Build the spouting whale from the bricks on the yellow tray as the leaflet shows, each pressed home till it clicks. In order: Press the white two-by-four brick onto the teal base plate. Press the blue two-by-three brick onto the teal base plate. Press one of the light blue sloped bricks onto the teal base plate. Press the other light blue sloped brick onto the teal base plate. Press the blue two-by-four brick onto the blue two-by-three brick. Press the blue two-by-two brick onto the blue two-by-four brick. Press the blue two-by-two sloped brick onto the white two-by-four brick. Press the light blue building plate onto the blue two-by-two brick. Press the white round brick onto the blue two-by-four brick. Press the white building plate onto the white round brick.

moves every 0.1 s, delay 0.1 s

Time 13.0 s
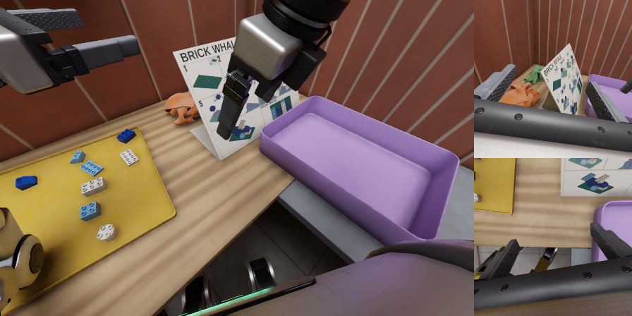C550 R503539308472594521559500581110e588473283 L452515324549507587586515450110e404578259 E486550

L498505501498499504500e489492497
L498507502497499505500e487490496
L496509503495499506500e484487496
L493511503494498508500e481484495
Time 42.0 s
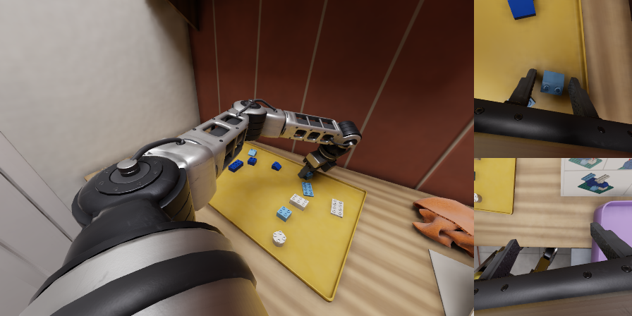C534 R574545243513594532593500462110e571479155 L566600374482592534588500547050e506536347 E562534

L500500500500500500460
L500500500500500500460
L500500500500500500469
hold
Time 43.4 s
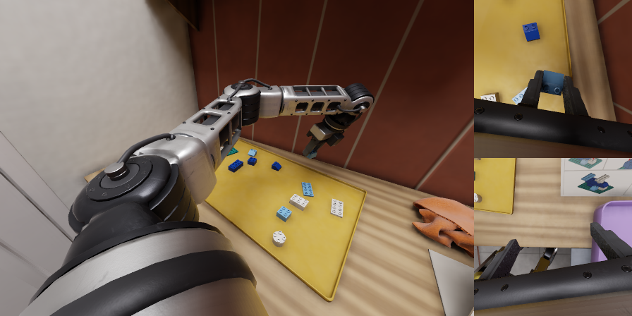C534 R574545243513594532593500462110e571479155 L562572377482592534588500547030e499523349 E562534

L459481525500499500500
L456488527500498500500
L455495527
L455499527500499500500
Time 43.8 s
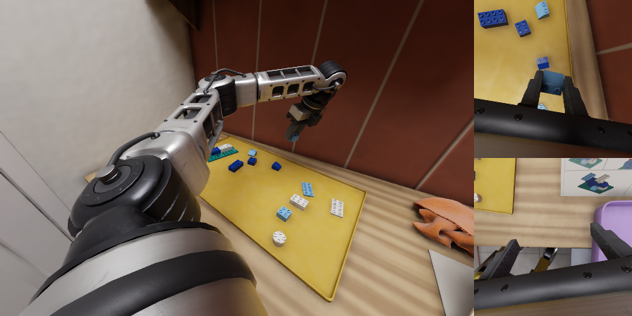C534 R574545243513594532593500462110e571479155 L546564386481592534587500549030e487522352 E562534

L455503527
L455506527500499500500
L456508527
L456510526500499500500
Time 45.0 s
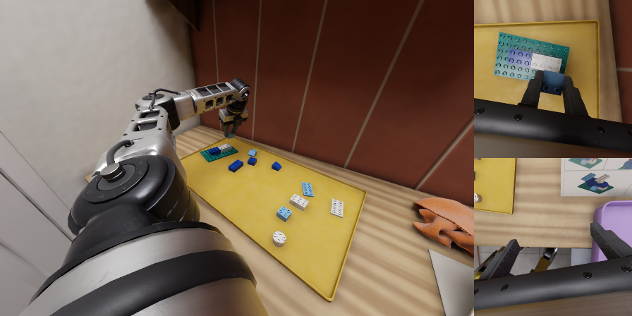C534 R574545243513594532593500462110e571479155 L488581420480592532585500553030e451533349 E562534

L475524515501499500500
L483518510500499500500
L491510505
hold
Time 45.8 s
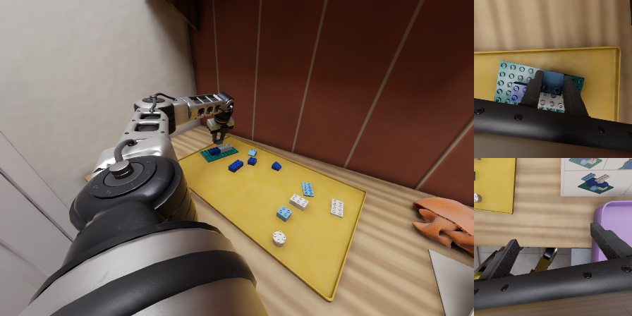C534 R574545243513594532593500462110e571479155 L476592428479592532584500554030e450534349 E562534

L501512501
L500511500
L500508499
L500505499
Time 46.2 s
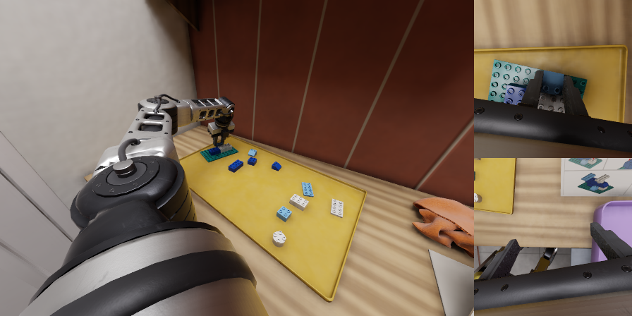C534 R574545243513594532593500462110e571479155 L476597428479592532584500555030e451535349 E562534

L499503500
hold
L500501499
L501501499
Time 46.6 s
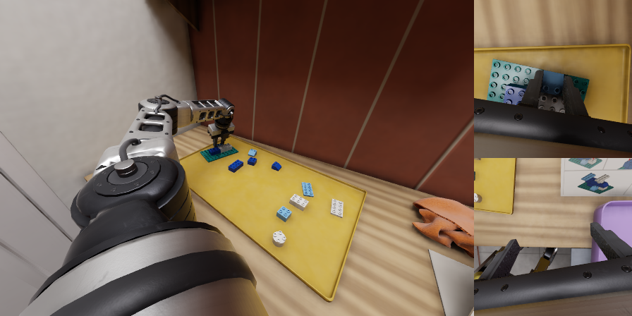C534 R574545243513594532593500462110e571479155 L476598428479592532584500555030e451535349 E562534

L501501500
L500501502
hold
L499502500
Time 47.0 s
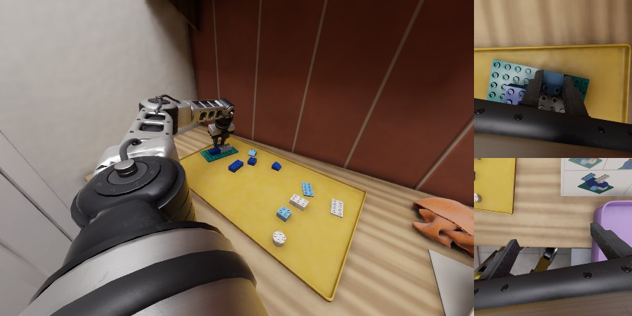C534 R574545243513594532593500462110e571479155 L476598428479592532584500555030e451535350 E562534

L499505499
L500508499
L500510499
L500510500
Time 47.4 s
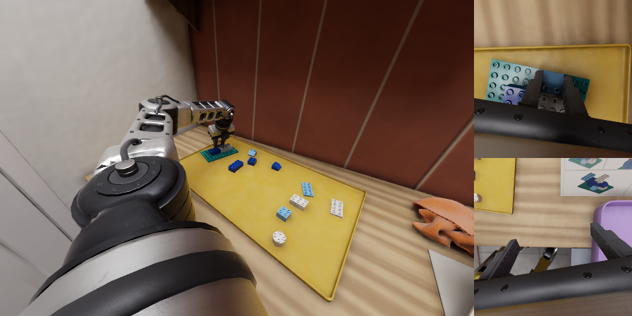C534 R574545243513594532593500462110e571479155 L477599428479592533584499555030e451535350 E562534

hold
hold
L500505500
L500502500
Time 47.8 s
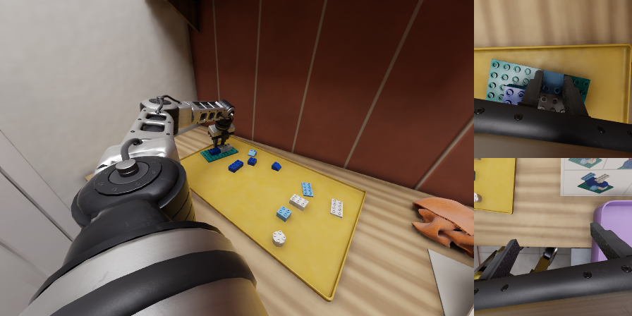C534 R574545243513594532593500462110e571479155 L477599428479592533584500555030e452535350 E562534

L500501499
hold
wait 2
L499501500500500500514
hold
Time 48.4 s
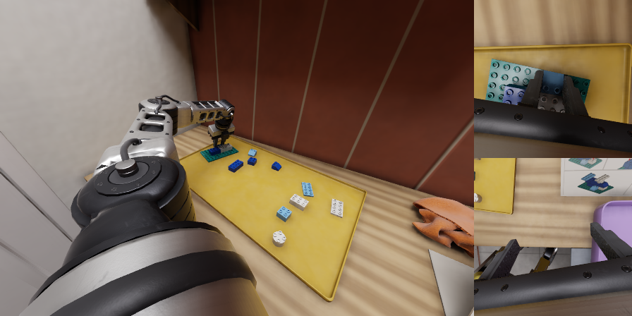C534 R574545243513594532593500462110e570479155 L477599428479592533584500555030e451535350 E562534

hold
hold
L501493500500501500500
L502482500500503500500
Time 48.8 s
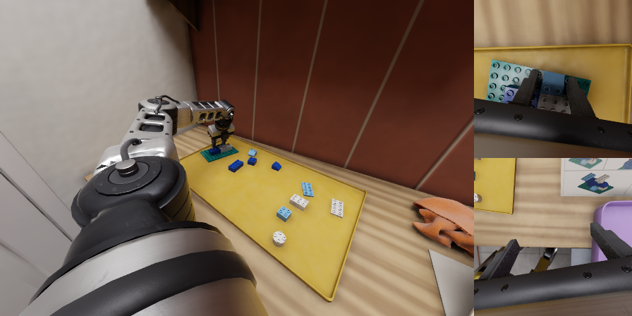C534 R574545243513594532593500462110e571479155 L476599428479592533584500555044e451535349 E562534

L510476498499510500500
L523476494499521500500
L535480490499529499506
L541486487499532499500
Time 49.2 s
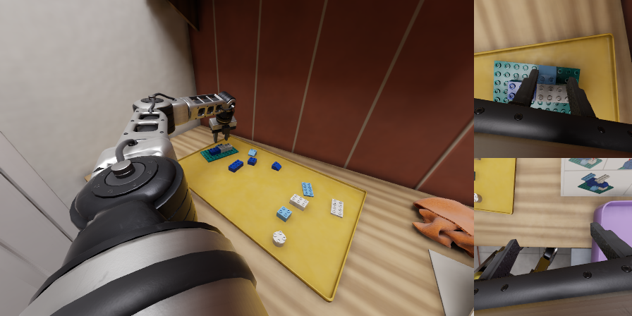C534 R574545243513594532593500462110e571479155 L481590426485592535592500540044e449534349 E562534

L546493486499533500500
L549498485499533500500
L548502485498532500500
L544505485498531500500
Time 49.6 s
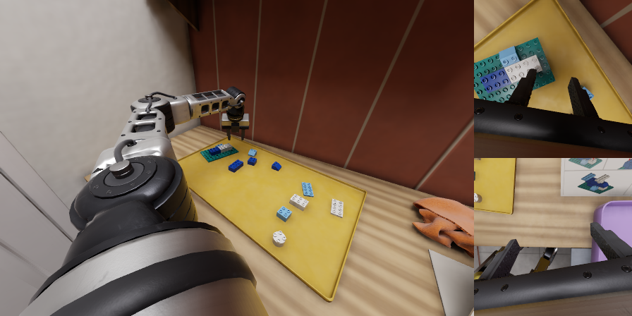C534 R574545243513594532593500462110e570479155 L504586419505593536599500485050e451534349 E562534

L536507488499527500500
L525507491499521500500
L514505495500513500500
L506502498
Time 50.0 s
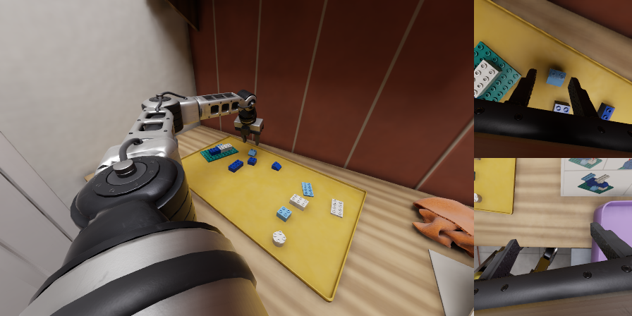C534 R574545243513594532593500462110e570479155 L517589415516594530588500453050e454534351 E562534

L502501499500501500500
hold
hold
L498510499499499500500
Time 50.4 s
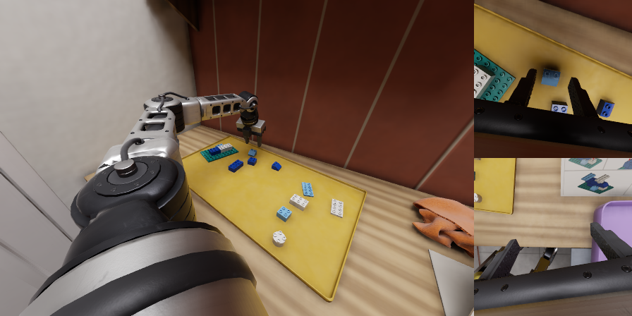C534 R574545243513594532593500462110e571479155 L519589414518594530586500448050e455534351 E562534

L498520499499498500500
L499522499
L500518499
L500513500
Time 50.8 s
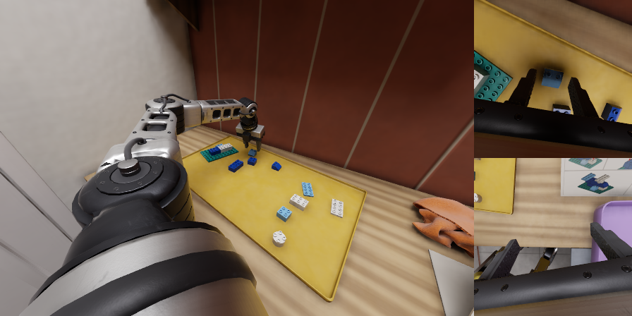C534 R574545243513594532593500462110e570479155 L518596414517594529586500450050e455535351 E562534

L500508501
L500504500
L500502500
hold
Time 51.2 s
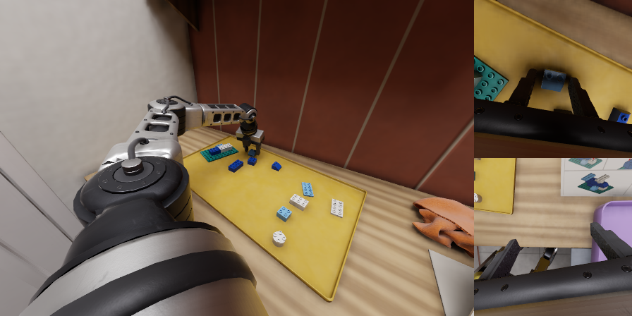C534 R574545243513594532593500462110e570479155 L518600414517594529586500450050e456536351 E562534

hold
L500500500500500500460
L500500500500500500460
L500500500500500500463
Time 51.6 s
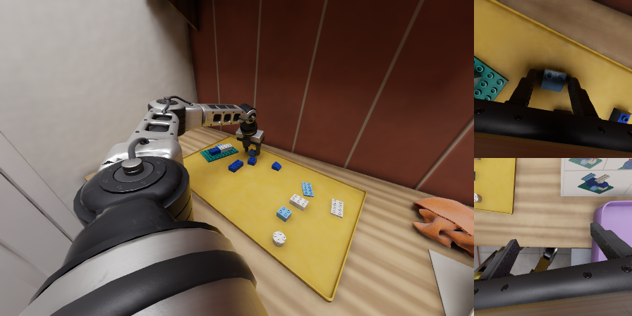C534 R574545243513594532593500462110e571479155 L518600414517594529586500450037e456536351 E562534

hold
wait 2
L499489500500498500500
L496479500500494500500
L487480500500484500500
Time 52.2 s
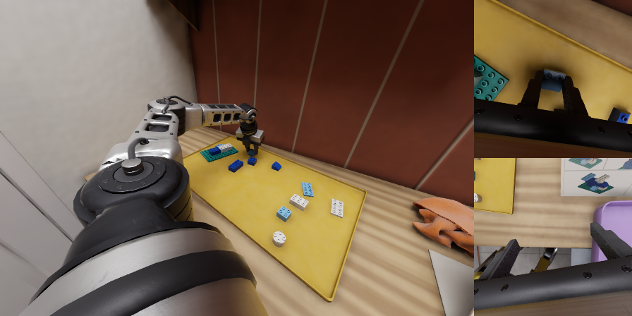C534 R574545243513594532593500462110e570479155 L518597414516594529588500452030e455535351 E562534

L477487500500474500500
L470492501500470500500
L466495501500469500500
L464497500500468500500
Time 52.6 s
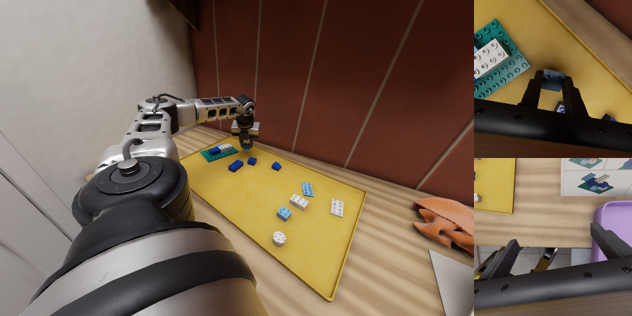C534 R574545243513594532593500462110e571479155 L509592414506594533598500482030e451535349 E562534

L464499499499468500500
L465501499499468500500
L468502500500470501500
L476502500500476501500
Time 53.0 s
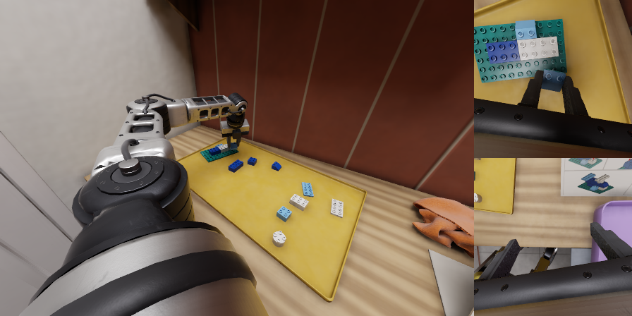C534 R574545243513594532593500462110e571479155 L493591414490594532595499531030e446534347 E562534

L485502499500483500500
L493501499500492500500
hold
hold
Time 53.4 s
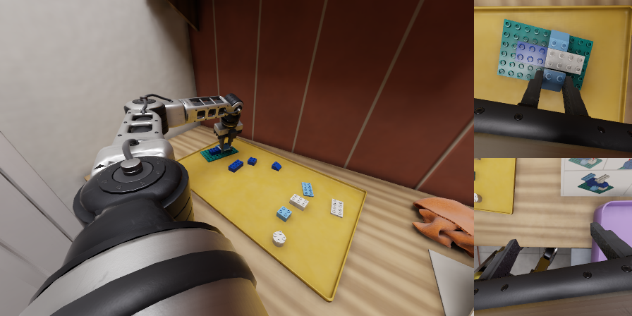C534 R574545243513594532593500462110e571479155 L486592414482594529584500555030e445534347 E562534

L500500500500500500500
L500501500
L500505500
L500510500
L500512501
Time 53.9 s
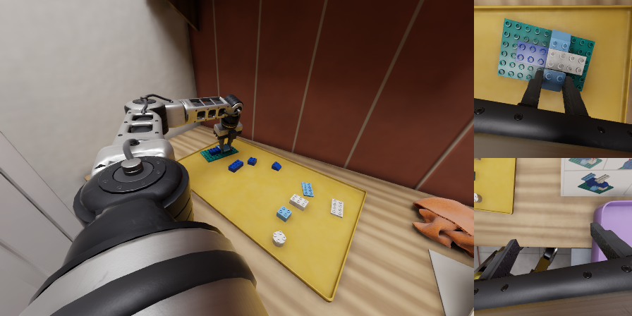C534 R574545243513594532593500462110e571479155 L485593414481594528584500555030e445535347 E562534

L500511501
L500508500
L501505500
hold
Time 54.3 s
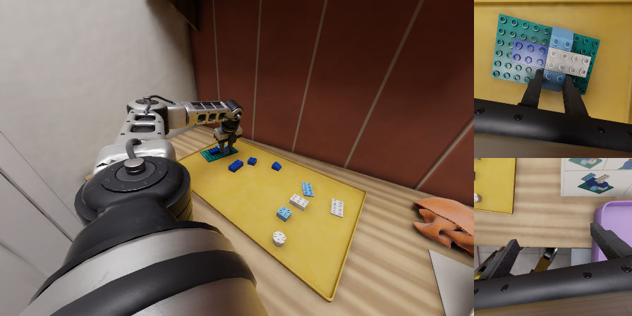C534 R574545243513594532593500462110e571479155 L485598414481594528584500555030e446535347 E562534

L501501500
L500501501
L499501501
L499501500
L499502499
L500502499
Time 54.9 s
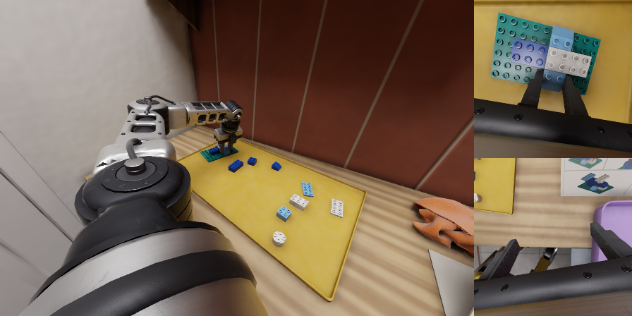C534 R574545243513594532593500462110e570479155 L486598414482594529584500555030e446535348 E562534

L501503500
L500506500
L500509500
L500510500
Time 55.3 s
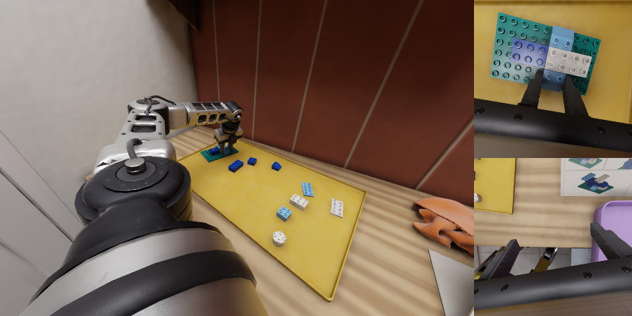C534 R574545243513594532593500462110e571479155 L486598414481594529584500555030e446535348 E562534

L500510500
hold
hold
L500506500
L499502500
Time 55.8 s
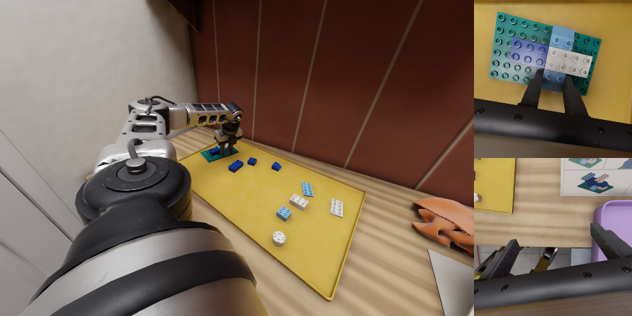C534 R574545243513594532593500462110e571479156 L486599415481594529584500555030e446535348 E562534

hold
L500501500
hold
hold
L500501500499500500514
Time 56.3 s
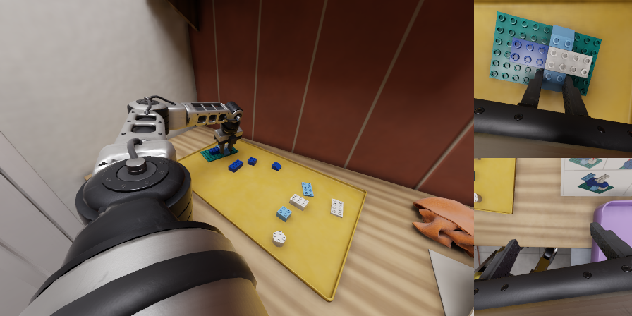C534 R574545243513594532593500462110e571479155 L486599414481594529584500555030e446535348 E562534

hold
hold
hold
L500493499500499500500
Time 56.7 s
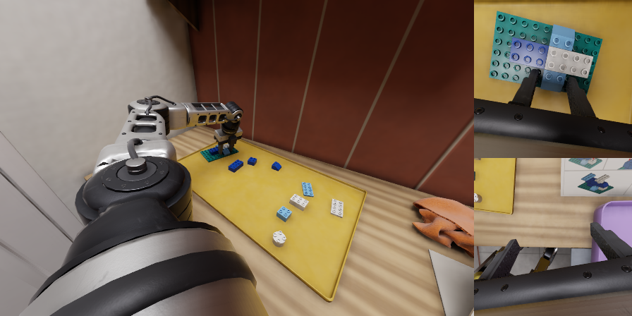C534 R574545243513594532593500462110e571479155 L486599414481594528584500555044e446535348 E562534

L501482498500498500500
L506477487500494500500
L515480470500488500500
L520486459500485500537
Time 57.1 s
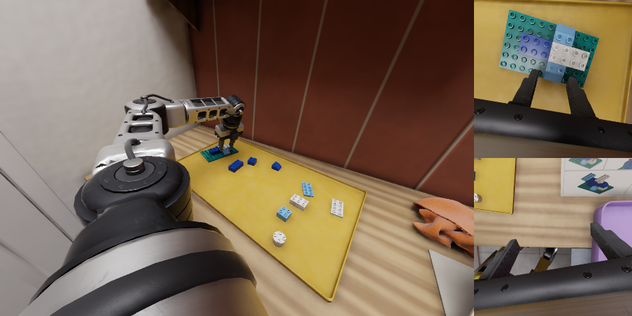C534 R574545243513594532593500462110e571479155 L488592410480594527580500560044e445534347 E562534

L522492455500485500500
L519498459500486501500
L515502468499488501500
L509503480499492500500
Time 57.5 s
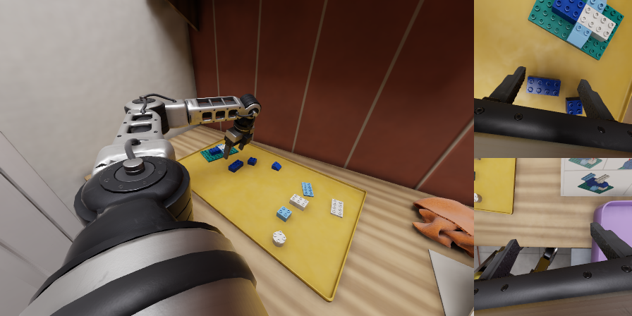C534 R574545243513594532593500462110e571479155 L496589392474594523565500576081e446534347 E562534

L504502492
hold
hold
L499511500
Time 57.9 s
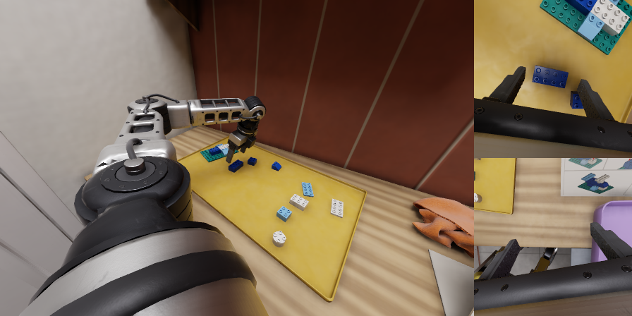C534 R574545243513594532593500462110e571479155 L498589388473594521561500579081e447534348 E562534

L498521499
L498522500
L500518500
L500513500
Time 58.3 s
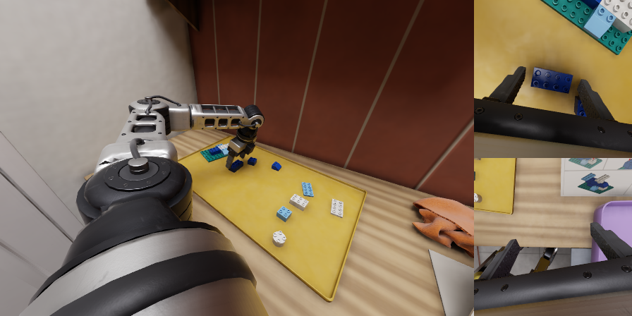C534 R574545243513594532593500462110e571479155 L497597388473594521561500579081e447535348 E562534

L500508500
L500505500
hold
hold
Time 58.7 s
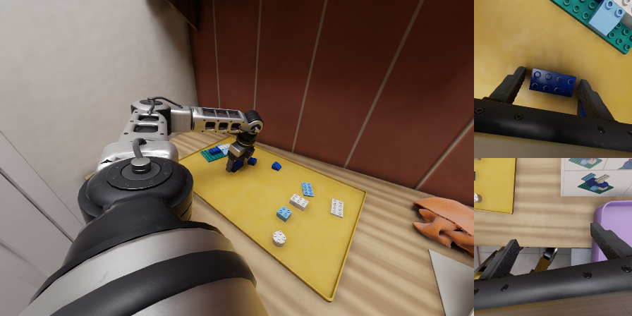C534 R574545243513594532593500462110e571479155 L497600388473594521561500579081e447535348 E562534

L500500500500499500460
L500500500500499500460
L500500500500500500460
L500500500500500500490
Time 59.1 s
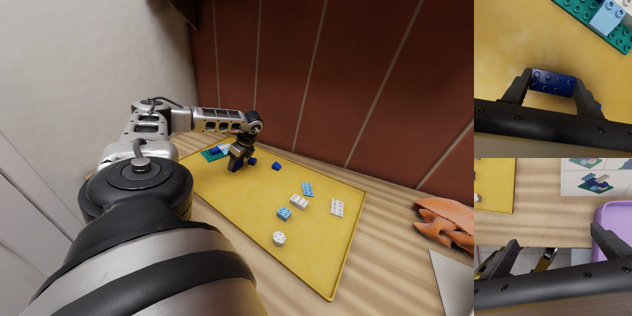C534 R574545243513594532593500462110e570479155 L497600388473594521561500579062e448535348 E562534

L500500500500500500490
L500500500500500500490
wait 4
L500489500500501500500
L498478504500502500500
L489476517500506500500
L480480530500511500500
